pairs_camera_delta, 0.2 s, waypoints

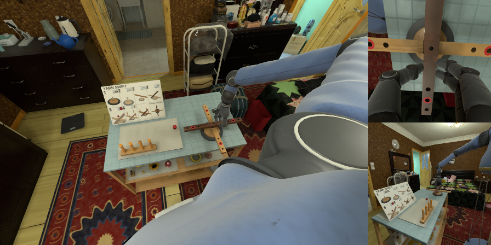R 255 -2 1046, 0 60 80, -20 -78 59, 26, tips 0 -24 176, 15 24 177, -15 24 178. Base. Head -34 52. Camera 940, 0 -60 -80

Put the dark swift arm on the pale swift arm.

position x=+0 y=+3 z=+4 rotation rx=-0.2 ry=-0.3 rz=-0.1 grip=-14 thumb thumb_x=+0 thumb_y=+22 thumb_z=-9 index index_x=+0 index_y=-17 index_z=-6 middle middle_x=+0 middle_y=-19 middle_z=-7 | base forward=+0 left=+0 turn_left=+0.0 | head pan=+0.2 tilt=+0.0
